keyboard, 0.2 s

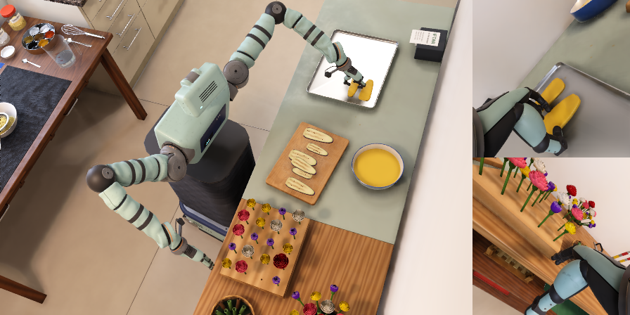R -425 1614 501, -4 100 3, 85 5 -52, 81, tips 13 -10 103, 18 89 104, 3 90 105. L 220 1660 1242, 0 100 1, -91 -1 42, 18, tips 14 -17 91, 14 -59 92, 5 -37 55. Base. Camera 1672, -16 86 49, 98 18 0

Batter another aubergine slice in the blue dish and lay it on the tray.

L> x15
